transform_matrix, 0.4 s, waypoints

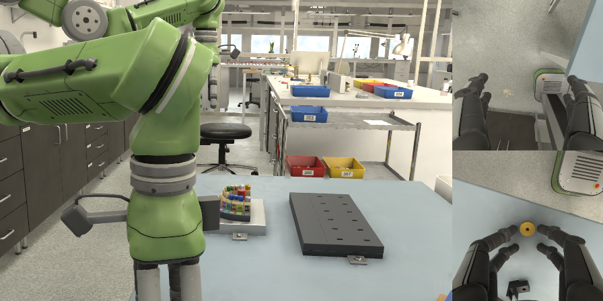R 389 -437 22, 0 0 -100, -18 98 0, 31, tips 18 -23 147, 18 23 146, -18 24 146, -18 -24 146. L 453 332 157, 0 0 -100, 0 -100 0, 126, tips 18 74 147, 18 -74 147, -18 -74 147, -18 74 147. Base. Camera 413 -821 298, 8 97 -24, 100 -8 2
right matrix: -0.984 -0.179 0.000 0.389 -0.179 0.984 0.001 -0.437 0.000 0.001 -1.000 0.022; gripper: 0.031; thumb: 0.018 -0.023 0.147; index: 0.018 0.023 0.146; middle: -0.018 0.024 0.146; ring: -0.018 -0.024 0.146
left matrix: 1.000 -0.001 -0.001 0.453 -0.001 -1.000 0.001 0.332 -0.001 -0.001 -1.000 0.157; gripper: 0.126; thumb: 0.018 0.074 0.147; index: 0.018 -0.074 0.147; middle: -0.018 -0.074 0.147; ring: -0.018 0.074 0.147
base: 0.000 0.000 0.000

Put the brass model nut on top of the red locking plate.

right matrix: -0.984 -0.178 0.001 0.389 -0.178 0.984 0.001 -0.438 -0.001 0.000 -1.000 0.017; gripper: 0.030; thumb: 0.018 -0.021 0.147; index: 0.018 0.022 0.147; ring: -0.018 -0.023 0.146
left matrix: 1.000 -0.001 -0.002 0.453 -0.001 -1.000 0.000 0.332 -0.002 0.000 -1.000 0.157
